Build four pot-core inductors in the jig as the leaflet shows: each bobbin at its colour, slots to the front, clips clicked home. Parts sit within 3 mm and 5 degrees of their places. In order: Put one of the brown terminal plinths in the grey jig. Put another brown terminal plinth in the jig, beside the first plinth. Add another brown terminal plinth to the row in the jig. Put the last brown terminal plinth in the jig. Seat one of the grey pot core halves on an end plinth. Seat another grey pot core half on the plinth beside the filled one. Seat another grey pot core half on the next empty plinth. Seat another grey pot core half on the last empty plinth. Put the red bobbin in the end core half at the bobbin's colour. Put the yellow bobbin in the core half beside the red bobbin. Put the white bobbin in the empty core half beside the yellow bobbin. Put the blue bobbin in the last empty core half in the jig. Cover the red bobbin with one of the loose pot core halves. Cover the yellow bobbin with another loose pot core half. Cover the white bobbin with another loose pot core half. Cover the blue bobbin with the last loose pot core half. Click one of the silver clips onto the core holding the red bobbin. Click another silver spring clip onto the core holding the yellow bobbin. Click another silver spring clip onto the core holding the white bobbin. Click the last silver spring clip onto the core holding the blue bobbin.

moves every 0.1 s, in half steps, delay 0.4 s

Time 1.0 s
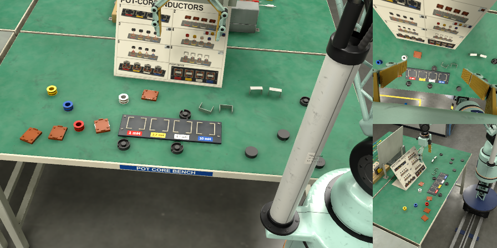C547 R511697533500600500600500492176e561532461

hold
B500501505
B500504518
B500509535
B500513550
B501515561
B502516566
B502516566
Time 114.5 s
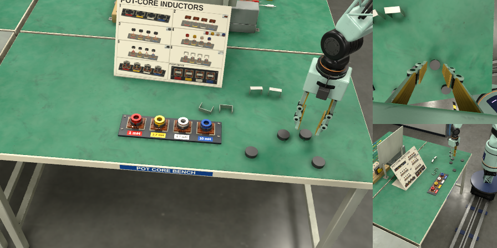C547 R616752489499600500592501461056e645559452

R500516500500502500500
R500530500
R499532502500502500500
R500520500
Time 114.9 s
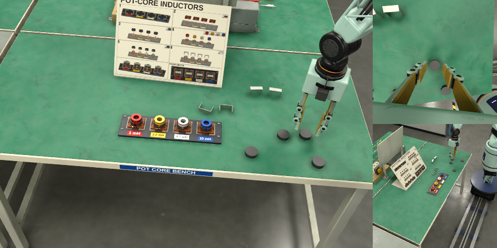C547 R616753489500600500592500461056e644559453

hold
R500502500
hold
R500500500500500500471
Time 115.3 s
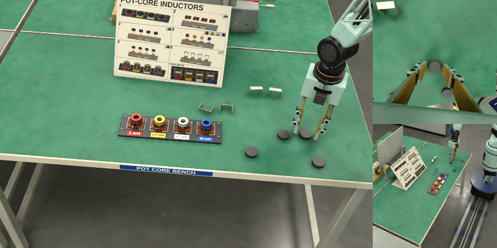C547 R616757489500600499592500460056e641563456

hold
hold
hold
hold
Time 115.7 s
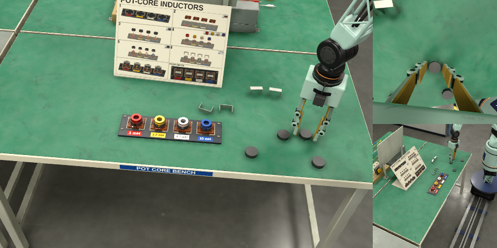C547 R616759489500600500592500460056e641563457

hold
hold
hold
R496484500
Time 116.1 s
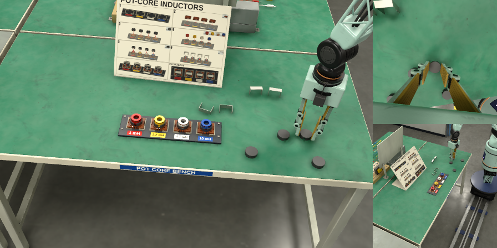C547 R616758489500600500592500460041e641563457

R487466501500498500500
R461454502500496500500
R432454503500494500500
R410460505498494499500
R401466506500494500500
R396476506499492502500
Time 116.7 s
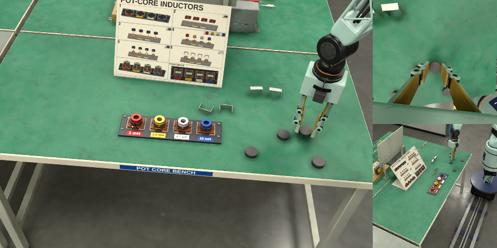C547 R614754489500600500592500461040e642561454

R395480505500492504500
R392484507500494504500
R393488505500494504500
R393490505500492504500
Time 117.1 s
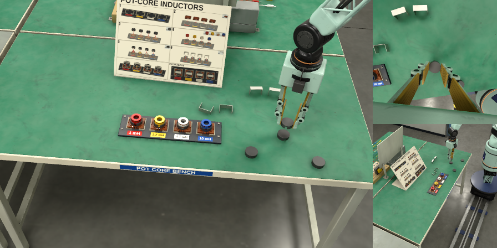C547 R594745491502600500594498465040e636560447

R395490505500492504500
R392492507500494504500
R392494507500494504500
R393496505500492504500
